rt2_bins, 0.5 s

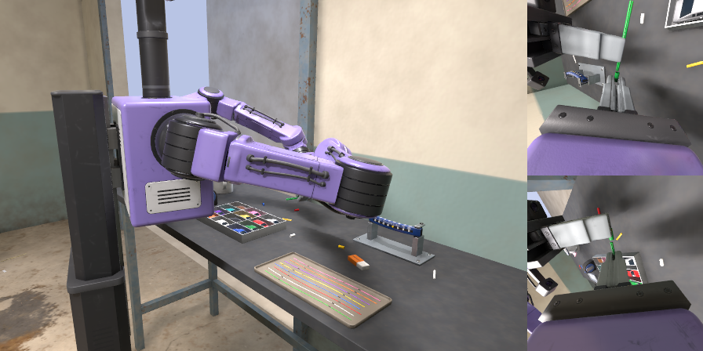R 457 33 108, 0 71 -70, 0 -70 -71, 3. L 513 47 106, 0 -71 -71, 0 71 -71, 6. Base. Camera -86 -891 434, 40 88 -24, 91 -41 0

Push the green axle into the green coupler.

0 131 127 127 128 128 128 255 128 128 128 128 128 128 255 128 128 128
